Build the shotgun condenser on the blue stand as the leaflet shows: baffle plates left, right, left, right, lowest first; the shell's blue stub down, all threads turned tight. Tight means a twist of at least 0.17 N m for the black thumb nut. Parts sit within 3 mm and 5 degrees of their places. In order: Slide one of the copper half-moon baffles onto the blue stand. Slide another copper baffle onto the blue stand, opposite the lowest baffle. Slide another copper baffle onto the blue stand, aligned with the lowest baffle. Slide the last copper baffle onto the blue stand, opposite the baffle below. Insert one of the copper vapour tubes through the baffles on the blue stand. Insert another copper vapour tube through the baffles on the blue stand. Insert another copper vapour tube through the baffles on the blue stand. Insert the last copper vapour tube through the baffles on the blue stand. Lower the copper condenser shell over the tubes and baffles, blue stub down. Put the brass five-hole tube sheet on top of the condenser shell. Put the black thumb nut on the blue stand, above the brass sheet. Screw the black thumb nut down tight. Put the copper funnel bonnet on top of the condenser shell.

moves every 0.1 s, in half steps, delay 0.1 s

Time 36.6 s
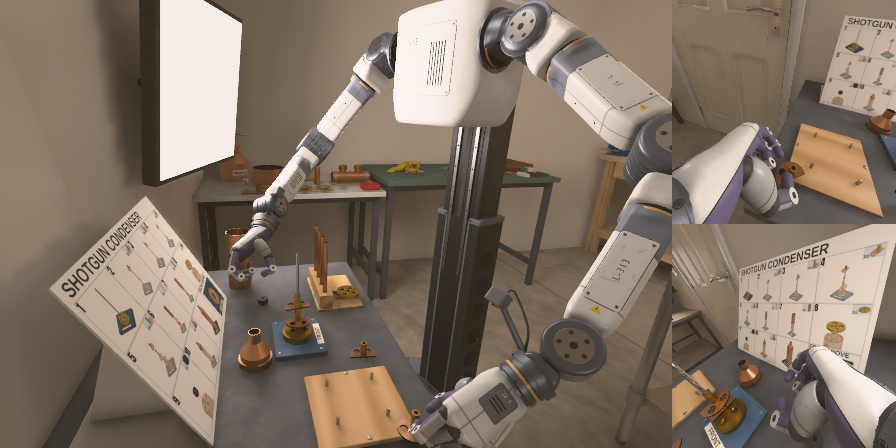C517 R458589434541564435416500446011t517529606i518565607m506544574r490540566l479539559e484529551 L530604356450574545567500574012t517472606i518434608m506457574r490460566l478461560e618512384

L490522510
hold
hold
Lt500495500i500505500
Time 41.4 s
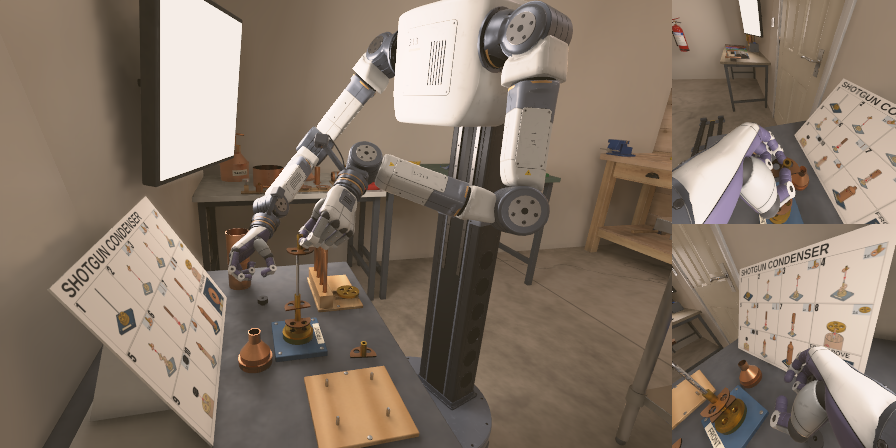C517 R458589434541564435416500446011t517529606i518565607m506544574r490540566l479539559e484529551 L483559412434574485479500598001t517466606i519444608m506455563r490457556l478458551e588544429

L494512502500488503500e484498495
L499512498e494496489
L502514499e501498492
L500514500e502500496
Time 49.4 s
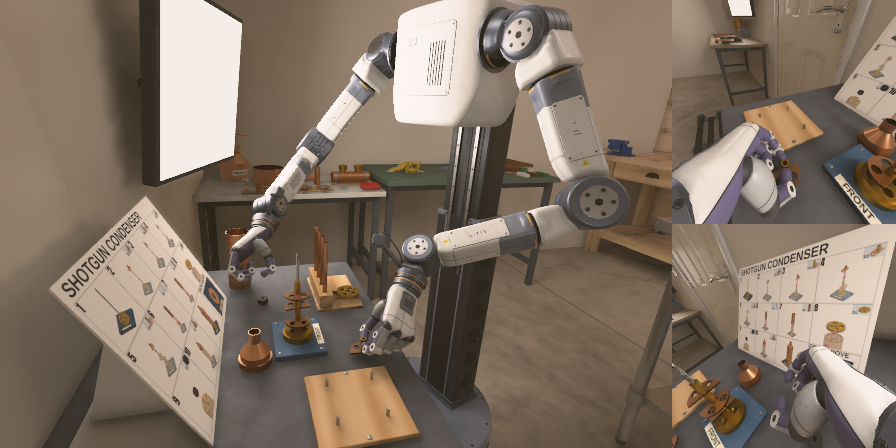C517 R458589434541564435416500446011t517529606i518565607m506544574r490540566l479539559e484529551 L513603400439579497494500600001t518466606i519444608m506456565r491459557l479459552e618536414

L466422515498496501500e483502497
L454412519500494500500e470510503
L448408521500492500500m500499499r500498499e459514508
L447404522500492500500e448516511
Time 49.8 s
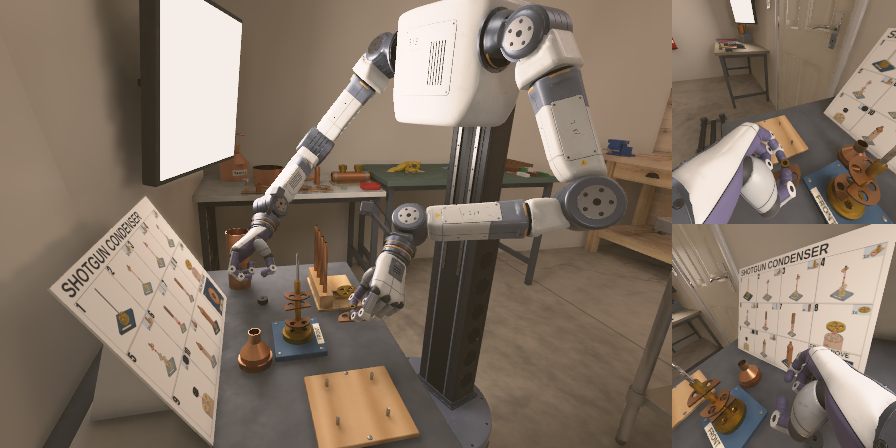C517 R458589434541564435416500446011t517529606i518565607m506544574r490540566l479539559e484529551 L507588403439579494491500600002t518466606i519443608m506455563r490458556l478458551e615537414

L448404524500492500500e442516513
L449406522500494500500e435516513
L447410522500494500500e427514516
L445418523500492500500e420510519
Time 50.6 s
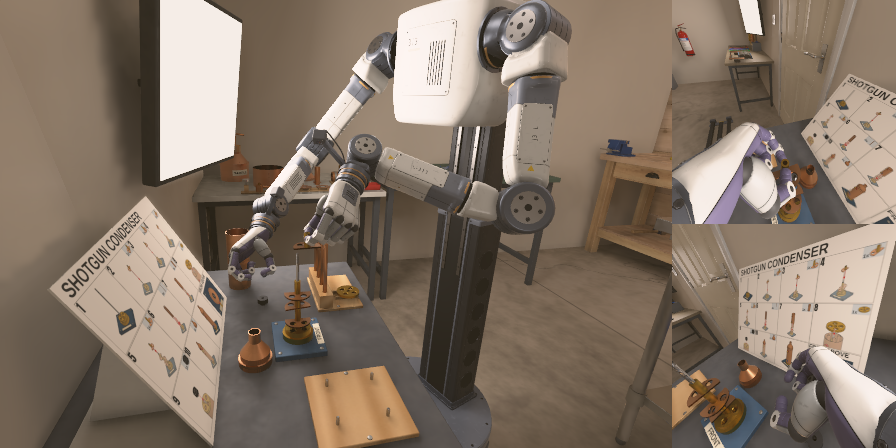C517 R458589434541564435416500446011t517529606i518565607m506544574r490540566l479539559e484529551 L485557412440579489482500598002t518466606i519443608m506455562r490457556l478458551e586542421

hold
hold
L502500499
hold
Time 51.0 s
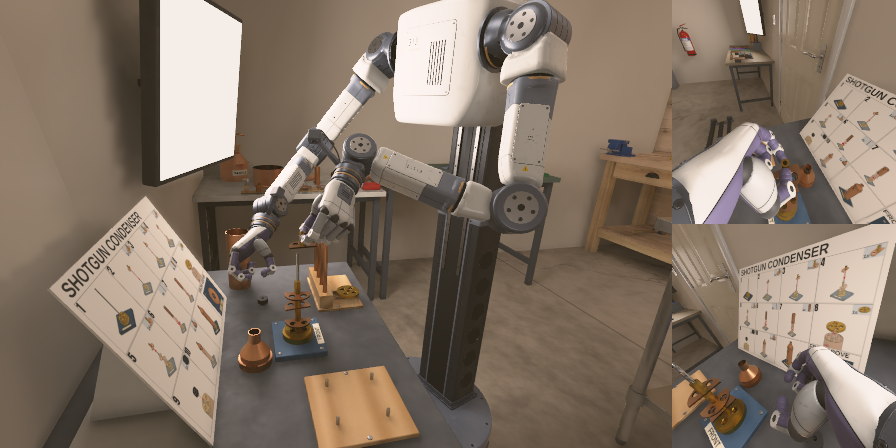C517 R458589434541564435416500446011t517529606i518565607m506544574r490540566l479539559e484529551 L484557412440579488481500598002t518466606i519443608m506455562r490457556l478458551e586542422

hold
L492508499501504502500
L484516499501506502500
L487518499
L494514502502502499500
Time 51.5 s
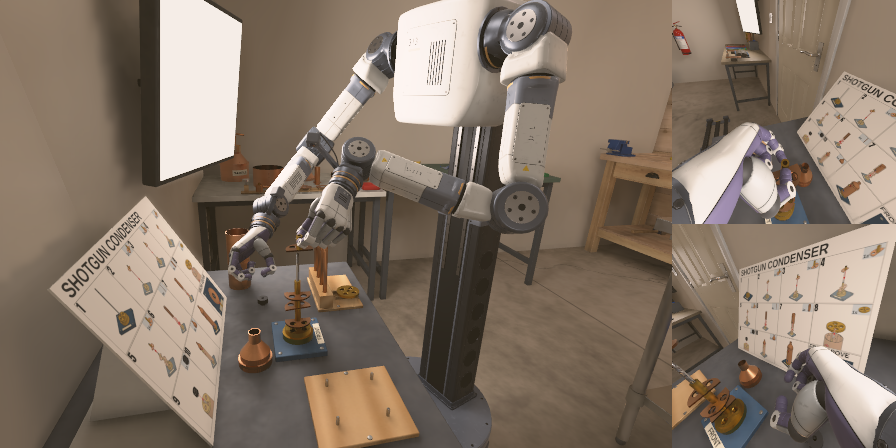C517 R458589434541564435416500446011t517529606i518565607m506544574r490540566l479539559e484529551 L482560412439579490484499599002t518466606i519443608m506455562r490457556l478458551e585542421

L498514501
L500514500
hold
hold
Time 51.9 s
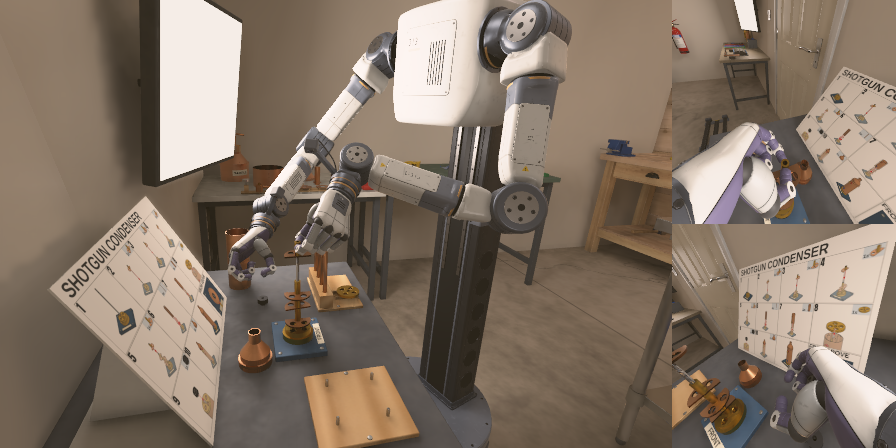C517 R458589434541564435416500446011t517529606i518565607m506544574r490540566l479539559e484529551 L482562412439579491484499599002t518466606i519443608m506455562r490457556l478458551e586542422

hold
hold
L500520500500502500500
L500542500500504500500e512500493
L502552499500506500500
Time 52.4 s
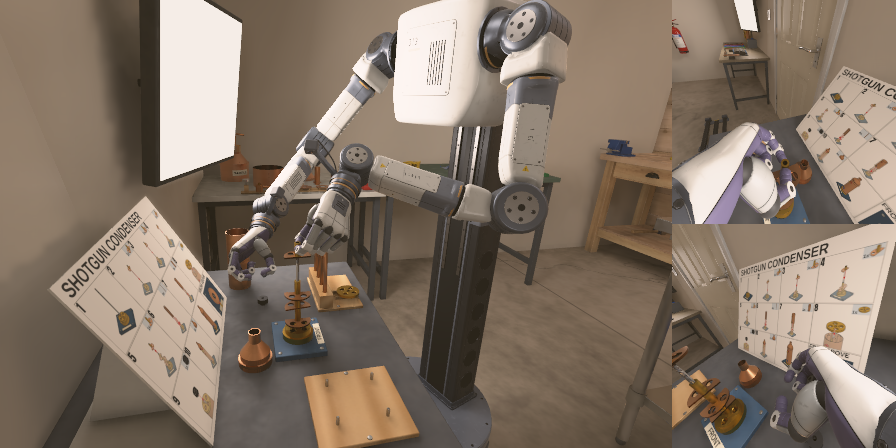C517 R458589434541564435416500446011t517529606i518565607m506544574r490540566l479539559e484529551 L482565412439579492485499599002t518466606i519443608m506455562r490457556l478458551e587542422

L500548500
L500538500500504500500
L501524502
hold
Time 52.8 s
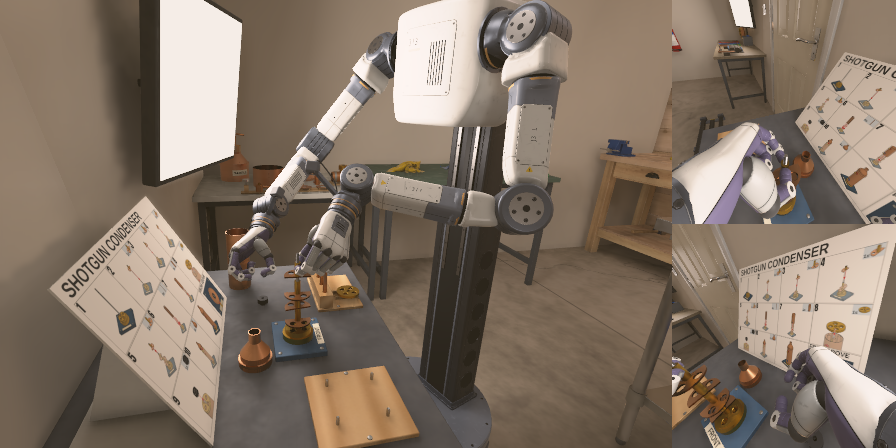C517 R458589434541564435416500446011t517529606i518565607m506544574r490540566l479539559e484529551 L482574412439579493488499599002t518466606i519443608m506455562r490457556l478458551e589542422

L500504500
hold
hold
hold
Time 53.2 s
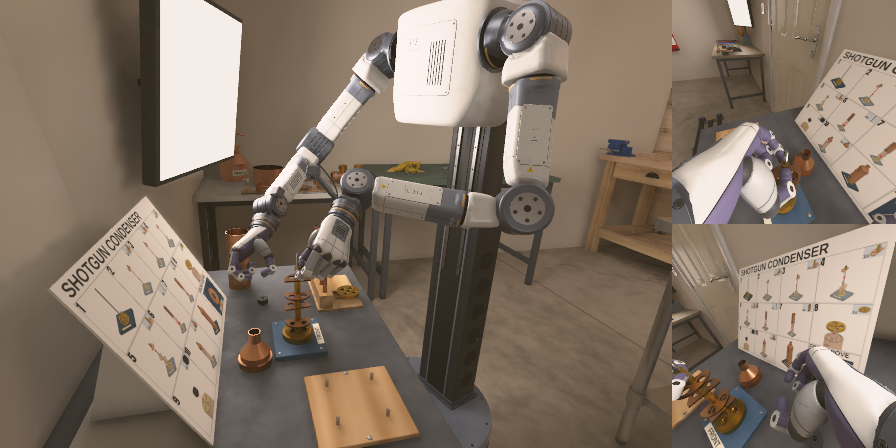C517 R458589434541564435416500446011t517529606i518565607m506544574r490540566l479539559e484529551 L482575412439579494488499599002t518466606i519443608m506455562r490457556l478458551e589542422

Lt500498499i500503499
Lt501500500i500501500
Lt500502500i500498500
Lt500505500i500496499
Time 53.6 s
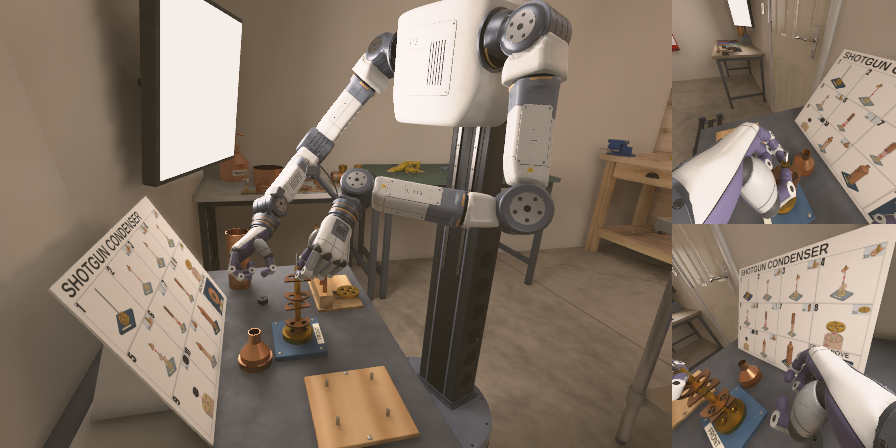C517 R458589434541564435416500446011t517529606i518565607m506544574r490540566l479539559e484529551 L482575412439579494488499599003t518467606i519443609m506455562r490457556l478458551e589542422

Lt499508501i499490499m500501503r500501502l500501501
Lt500506500m500501506r500503503l500502505
Lt500501500i499495500r500501505l500501504
Lm500500506r500501503l501502504
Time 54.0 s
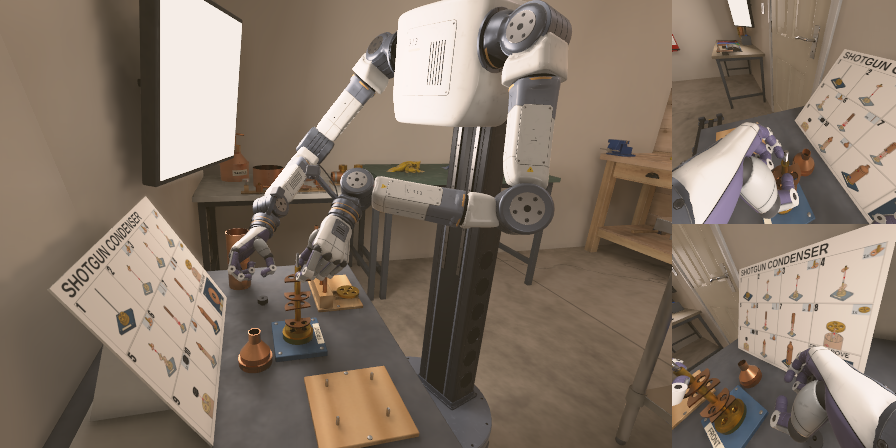C517 R458589434541564435416500446011t517529606i518565607m506544574r490540566l479539559e484529551 L482575412439579494488499599014t518474607i518433608m506456568r490459559l478460554e589542422

Li500501500m500500505r500500502l501501504
Lm500501505r500501505l501501504
hold
Lr500501503
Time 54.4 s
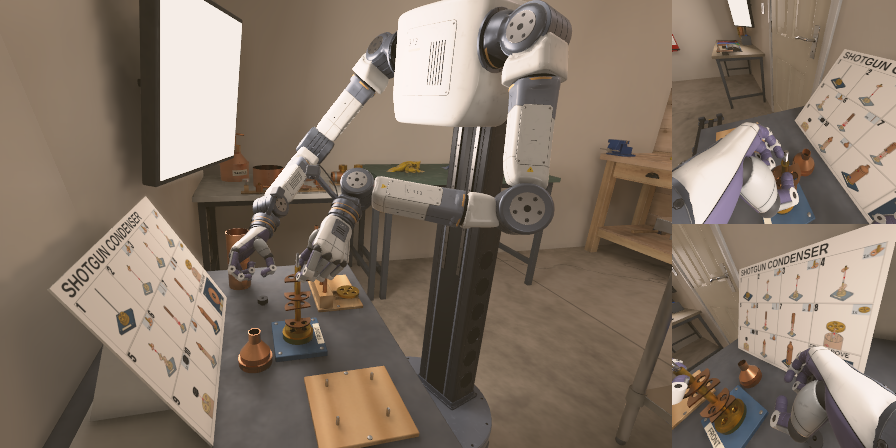C517 R458589434541564435416500446011t517529606i518565607m506544574r490540566l479539559e484529551 L482575412439579494488499599012t518472607i518434608m506457573r490460564l479461559e589542422

Lr500500502
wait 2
R520484503509494508500 L521488502
R538468507517486517500 L542478504
R555450514525480527500 L552478499500508503500e554490472
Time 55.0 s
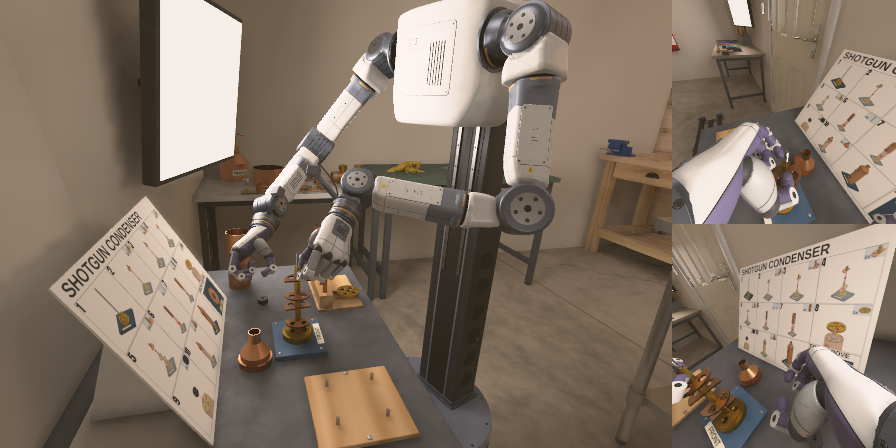C517 R461587435541568439418499443011t517529606i518565607m506544574r490540566l479539559e488532553 L484574412439579494488499599012t518472607i518434608m506457574r490460566l479461559e593542421

R565440517529476533500 L543488491501520504500
R570436518533474538500 L521506477504534505500
R572436517534472539500 L498520467505546506500
R573434518534470539500 L489526461505552506500
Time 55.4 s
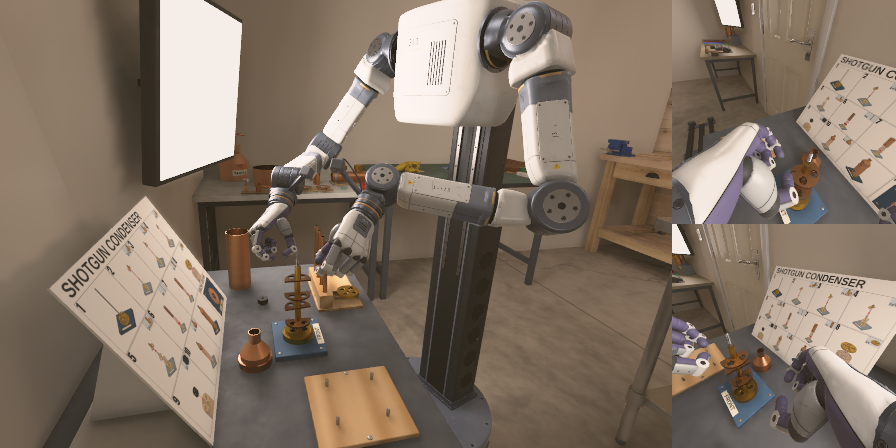C517 R473575439530587461429494430011t517529606i518565607m506544574r490540566l479539559e490532557 L491572410437577505505498600012t518472607i518434608m506457574r490460566l479461559e604537410

R576440519535470537500 L489526461504554509500e531442415
R573468518532472536500 L490526463504554509500
R570496518526474535500 L489526461506554508500
R558516514520478530500 L489526461506554508500
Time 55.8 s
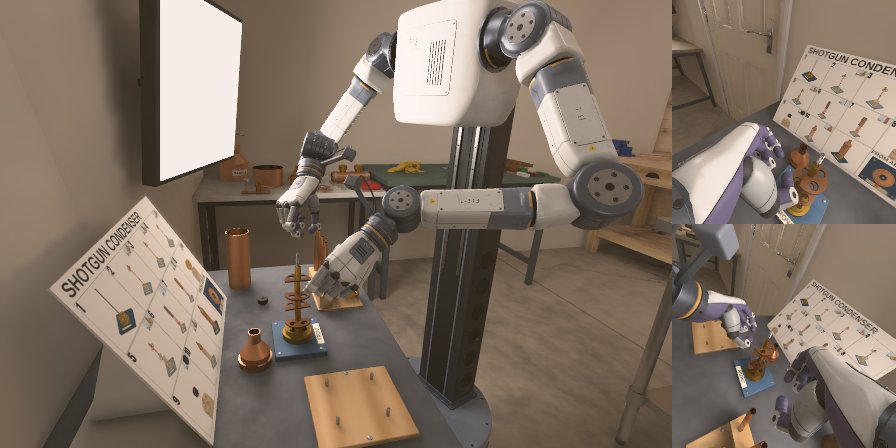C517 R488566444510599487446494416011t517529606i518565607m506544574r490540566l479539559e489532553 L489578404440573532543496590012t518472607i518434608m506457574r490460566l479461559e608525394

R542520509514484522500 L487524462504552509500
R521516505 L487524465503548508500
R507508502502496503500 L486520468505542506500
L489518468505540506500
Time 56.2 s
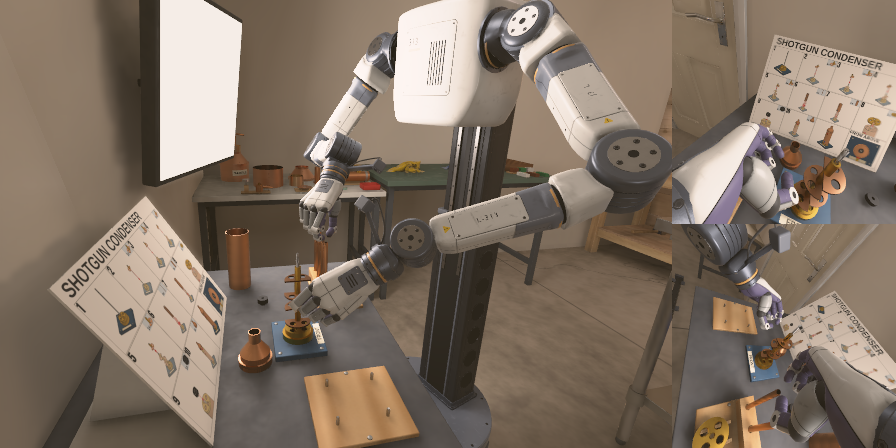C517 R494569446497600495454494411011t517529606i518565607m506544574r490540566l479539559e490533552 L487583398451569554572497569012t518472607i518434608m506457574r490460566l479461559e599511380

L488520467503540508500
L489520466502540506500
L491516474501536504500
L495512484501528502500
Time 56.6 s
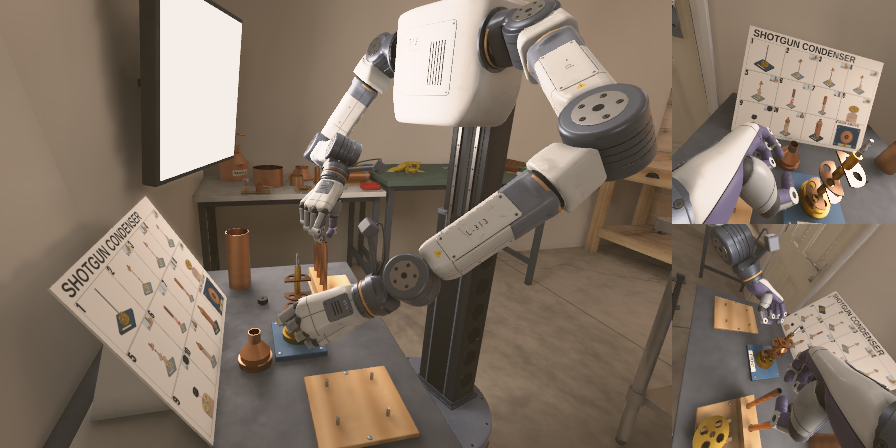C517 R494570446497600495455494411011t517529606i518565607m506544574r490540566l479539559e490533552 L485587391465565567588500547012t518472607i518434608m506457574r490460566l479461559e581501375

L498508494
hold
L503500500500500500500
hold
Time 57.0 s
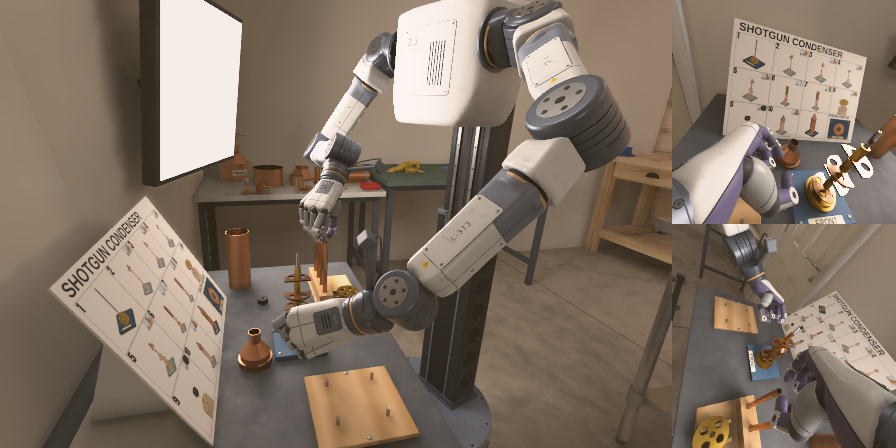C517 R494570446497600495455494411011t517529606i518565607m506544574r490540566l479539559e490533552 L484588390471564571592500539012t518472607i518434608m506457574r490460566l479461559e577500375

L500500500
R499508498e496498501
R496518498e498500501
R496526498e502502503
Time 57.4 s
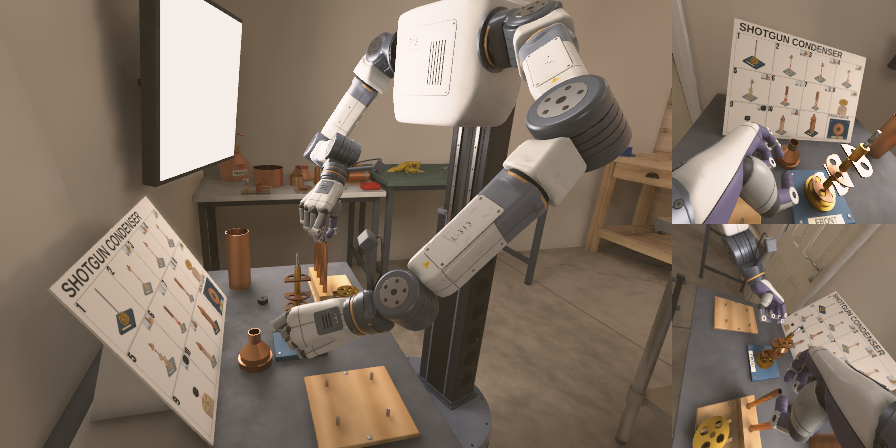C517 R494571446497600495455494411011t517529606i518565607m506544574r490540566l479539559e490533552 L485588390471564571592500538012t518472607i518434608m506457574r490460566l479461559e577500375

R500526500e506504505
R502518499e505502504
R500508500e504502502
Re501500502
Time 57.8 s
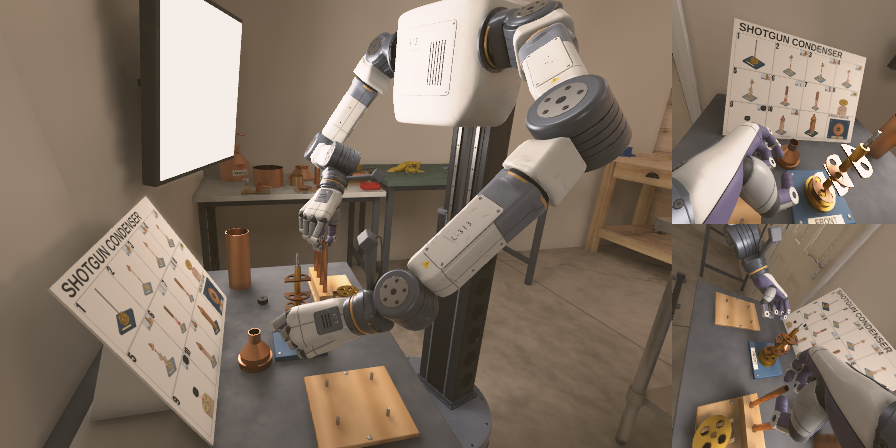C517 R494575446497600495455494411011t517529606i518565607m506544574r490540566l479539559e491533552 L485588390471564571592500539012t518472607i518434608m506457574r490460566l479461559e577500375

Rt500501500
Rt500505500i500496500
hold
Ri500496500
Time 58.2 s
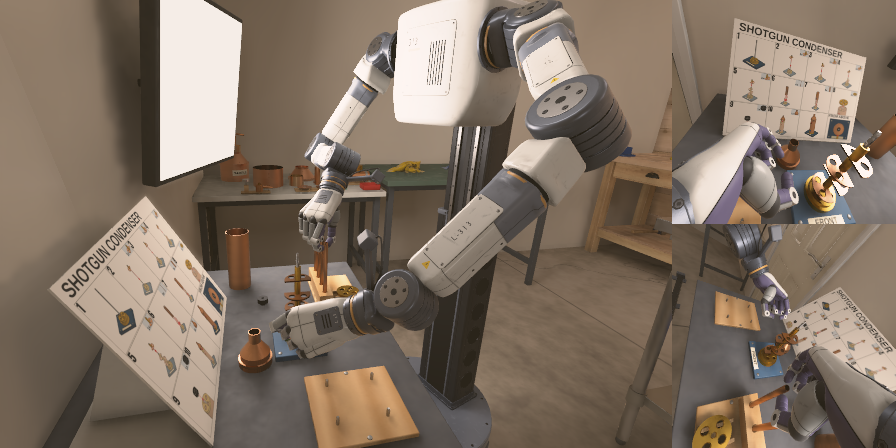C517 R494575446497600495455494411007t517531606i518563607m506544574r490540566l479539559e491533552 L485588390471564571592500539012t518472607i518434608m506457574r490460566l479461559e577500375

Ri500496500
Rt500501500i500496500
Rt500497500i500495500
Rt500496500i500495500
Ri500495500
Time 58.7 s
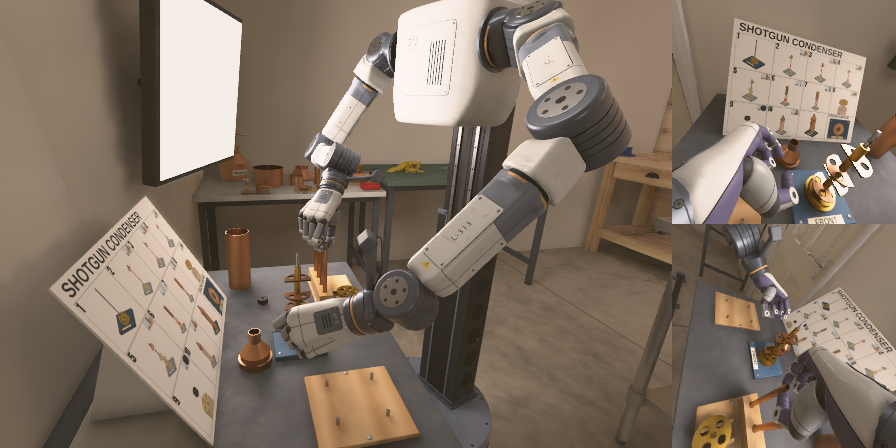C517 R494575446497600495455494411003t517533606i518557608m507544574r490540566l479539559e491533552 L485588390471564571592500539012t518472607i518434608m506457574r490460566l479461559e577500375

Ri500495500
Rt500502499i500499499
Rt501506498i501497497m500500498r500500498l500500499
Rt501508497i501495496m500500497r500500497l501500497
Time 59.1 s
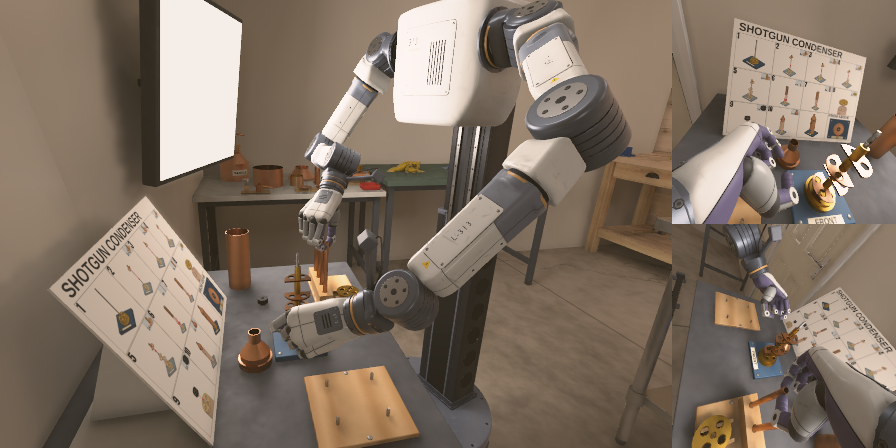C517 R494575446497600495455494411003t517531606i519554608m507544574r490540566l479539559e491533552 L485588390471564571592500538012t518472607i518434608m506457574r490460566l479461559e577500375

Rt501505499i501496498m500500497r500500497
Ri501495498m500500497r500500497l501501497
Rt500504498i501494497m500500497r500500497
Rm500500497r500500497l500500498
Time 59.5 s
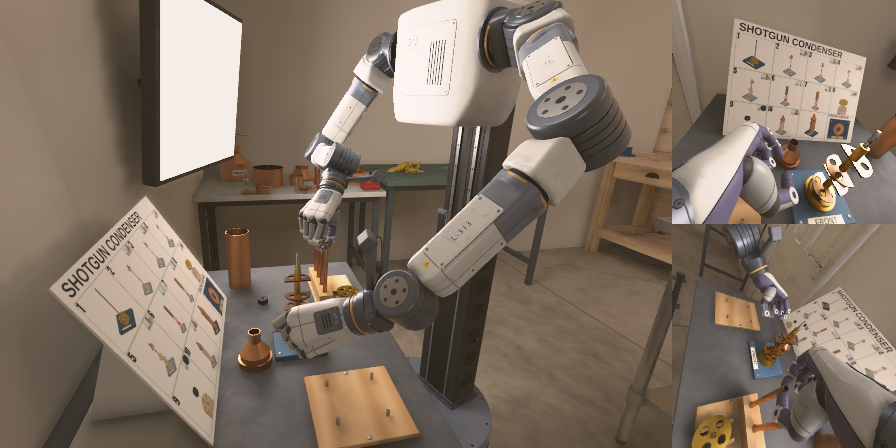C517 R494575446497600495455494411000t518534606i519554608m507544570r490540562l479540556e491533552 L485588390471564571592500539012t518472607i518434608m506457574r490460566l479461559e577500375

Rm500500497r500500497l500500498
R500496500
R500476500m500500497r500501497l500501498
R500452500
